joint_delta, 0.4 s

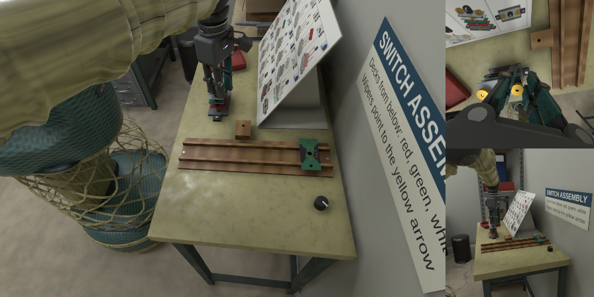R joints 127 35 67 122 -64 -75 -71, 563 -41 110, 0 0 -100, -51 -86 0, 22. Torso joints 427. Camera 643 -550 521, -11 59 -80, 99 7 -8

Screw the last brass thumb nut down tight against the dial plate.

R567482430516537551975492
